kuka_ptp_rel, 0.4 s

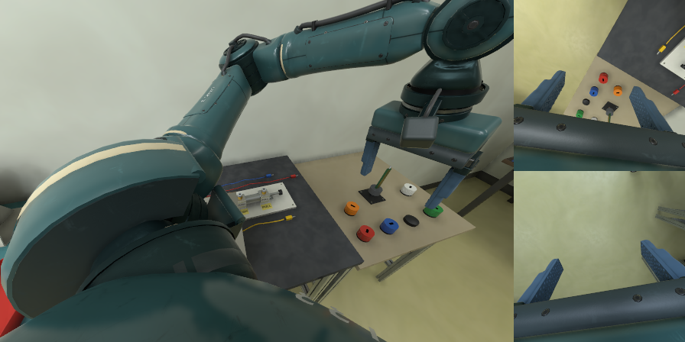R joints 108 -5 78 109 68 96 73, 275 -511 358, 0 0 -100, 0 100 0, 110. L joints 110 39 -82 113 108 -95 75, 390 104 383, 12 -11 -99, 5 99 -11, 91. Torso joints 488. Base. Head 55 41. Camera 78 69 585, 44 62 -65, 82 -57 0

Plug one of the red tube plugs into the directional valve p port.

R: PTP_REL {A1 0.04, A2 0.02, A3 -0.03, A4 -0.07, A5 -0.04, A6 0.04, A7 0.03}
L: PTP_REL {A1 -5.64, A2 4.78, A3 -3.41, A4 -6.11, A5 -20.94, A6 16.93, A7 -19.50}
L: GRIP(34.2)
